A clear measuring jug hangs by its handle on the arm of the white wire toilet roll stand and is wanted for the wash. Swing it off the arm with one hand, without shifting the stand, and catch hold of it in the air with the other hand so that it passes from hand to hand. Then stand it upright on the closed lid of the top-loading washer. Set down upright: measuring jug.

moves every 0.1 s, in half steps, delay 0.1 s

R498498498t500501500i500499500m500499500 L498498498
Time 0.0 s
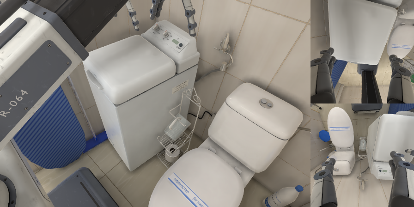C549 R513568391500600499430501571126t500425646i512574647m488574647e497515373 L469592441499600500570500428126t500575645i512426647m488426647e451535425

R500510498502500500500t500509500i500491500m500491500
R502530498504500498500t500512500i500488500m500488500 L498496498
R508558499506502496500t500511500i500489500m500489500
R510582501506502496500t500508499i500490499m500490499
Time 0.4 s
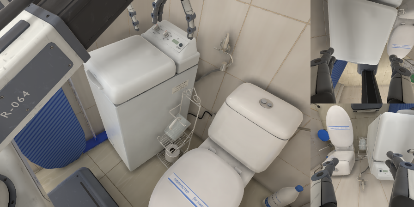C549 R513572391501600501430500571111t500435646i512563647m488563647e497517372 L469592441499600500570500428126t500575645i512426647m488426647e451535425

R514598501508502495500t500506500i500489500m500489500
R514606501510502495500t500506500i500489500m500489500
R514610501510504495500t500506500i500488500m500488500
R514610501510504495500t500507500i500489500m500489500
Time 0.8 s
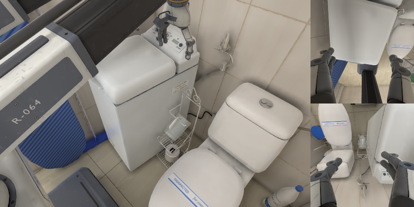C549 R516593392504600506431498572091t500443646i512551647m488551647e498534369 L469592441499600500570500428126t500575645i512426647m488426647e451535425

R512610503511502493500t500508500i500489500m500489500
R512610503511502493500t500508500i500488500m500488500
R512612505511502493500t500509500i500495500m500495500
R512612505510504495500t500509500i500495500m500495500
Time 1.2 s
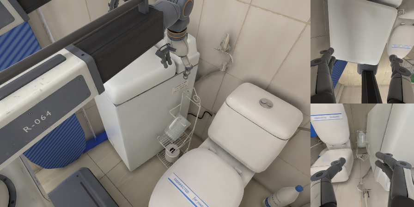C549 R519616393508599513432496573069t500452646i512538647m488538647e497554366 L469592441499600500570500428126t500575645i512426647m488426647e451535425

R512610505511504493500t500509500i500496500m500496500
R510610507511502493500t500510500
R507610511509502493500t500509499i500492499m500492499
R505610514507502492500t500503500i500499500m500499500
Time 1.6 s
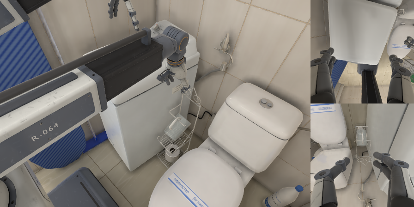C549 R522640395513597519433494574053t500463646i512533647m488533647e497574364 L469592441499600500570500428126t500575645i512426647m488426647e451535425

R503604516507502492500t500501500
R499594516507502492500
R499574514505502492500
R497552510504502494500
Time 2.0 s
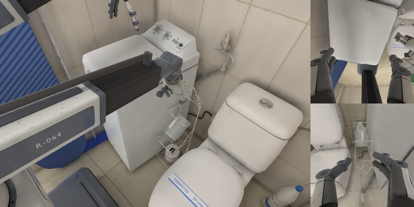C549 R522661398518596523434494575050t500466646i512532647m488532647e496593365 L469592441499600500570500428126t500575645i512426647m488426647e451535425

R498530506
hold
hold
hold
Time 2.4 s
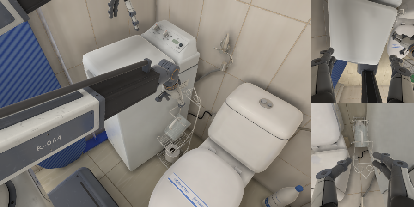C549 R522667400519595524434494575050t500466646i512533647m488533647e495601366 L469592441499600500570500428126t500575645i512426647m488426647e451535425

hold
hold
R500494498
hold
hold
R498496498
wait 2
R498502500 L498500498
